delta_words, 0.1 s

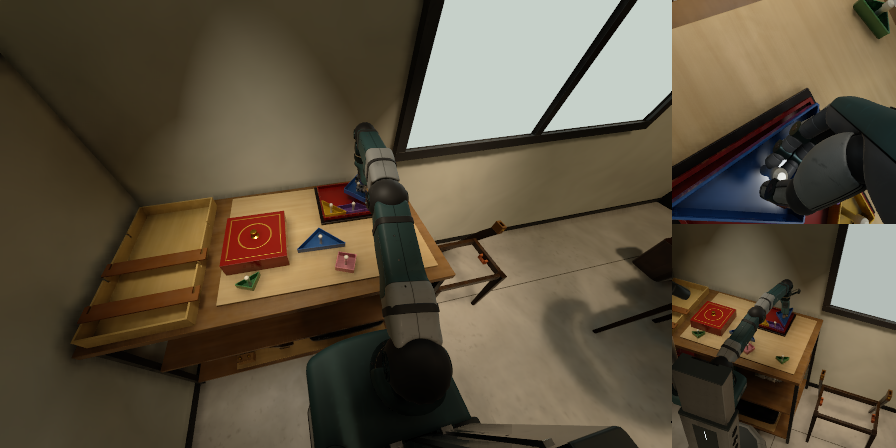R 98 619 778, -29 84 47, 39 55 -74, 10, tips 15 35 125, 24 60 126, 6 61 125. Base. Camera 731, 0 75 66, 100 0 0

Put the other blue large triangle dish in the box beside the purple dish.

R right 0 tipaway 0 close 10t500502499i500498499m500499500
